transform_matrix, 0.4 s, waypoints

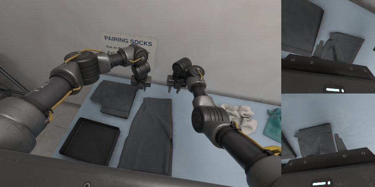R 645 -129 934, 0 0 -100, 2 -100 0, 41. L 621 74 951, 17 0 -98, 3 -100 0, 30. Base. Head 8 54. Camera 123 10 1592, 58 8 -81, 14 -99 0
right matrix: 1.000 0.023 0.001 0.645 0.023 -1.000 0.001 -0.129 0.001 -0.001 -1.000 0.934; gripper: 0.041
left matrix: 0.984 0.026 0.174 0.621 0.026 -1.000 0.004 0.074 0.175 0.001 -0.985 0.951; gripper: 0.030
base: 0.000 0.000 0.000
head: 0.138 0.941

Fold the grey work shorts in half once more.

right matrix: 1.000 0.023 0.002 0.645 0.023 -1.000 0.001 -0.128 0.002 -0.001 -1.000 0.836
left matrix: 0.984 0.026 0.175 0.621 0.026 -1.000 0.004 0.074 0.175 0.001 -0.985 0.862
head: 0.136 0.941
